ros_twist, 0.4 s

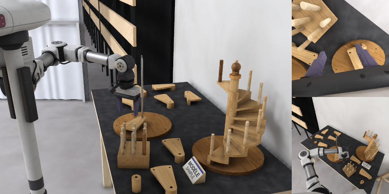R 595 -249 180, 5 -1 -100, 8 100 0, 72. Base. Camera -509 -901 746, 83 42 -36, 45 -89 0

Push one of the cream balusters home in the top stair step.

twist: {linear: {x: -0.135, y: -0.035, z: 0.007}, angular: {x: 0.01, y: 0.09, z: 0.00}}
gripper: {position: 0.072}
cmd_vel: {linear: {x: 0.000, y: 0.000}, angular: {z: 0.000}}
